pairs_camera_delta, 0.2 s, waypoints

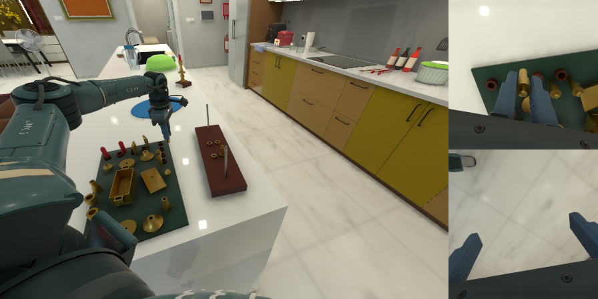R 455 -7 289, 1 79 61, 37 -57 73, 110. L -230 -60 715, -1 78 62, -1 62 -78, 17. Base. Head 32 38. Camera 488, 0 -79 -62

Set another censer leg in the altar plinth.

R: position x=+0 y=+1 z=+0 rotation rx=+0.3 ry=-0.5 rz=-0.2 | L: position x=+97 y=+18 z=-33 rotation rx=-0.2 ry=+7.0 rz=+5.0 grip=-16 | base forward=+0 left=+0 turn_left=+0.0
